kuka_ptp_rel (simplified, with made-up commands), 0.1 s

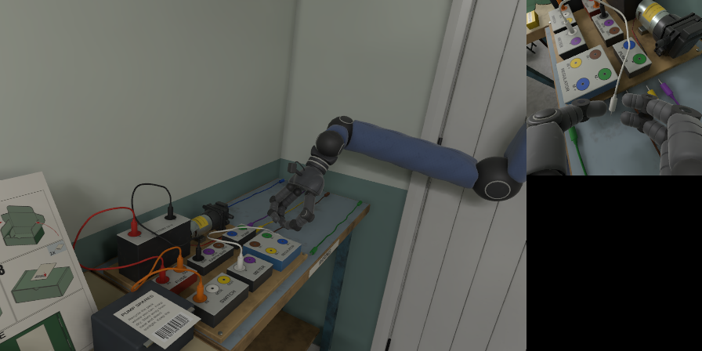R joints 15 19 9 85 -83 -40 131, 793 -307 867, 37 48 -79, 63 -76 -16, 21, tips 0 -22 159, 15 21 160, -15 21 160. Torso joints 932. Base. Camera 742 553 1304, 13 -94 -33, -98 -16 8

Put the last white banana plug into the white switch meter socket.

PTP_REL {A1 0.01, A2 0.03, A3 -0.02, A4 -0.06, A5 0.04, A6 0.05, A7 -0.04}
GRIP(17.8)
SET_thumb({thumb_x 0.0, thumb_y 2.7, thumb_z -0.1})
SET_index({index_x 0.0, index_y -2.5, index_z -0.2})
SET_middle({middle_x 0.0, middle_y -2.0, middle_z 0.1})
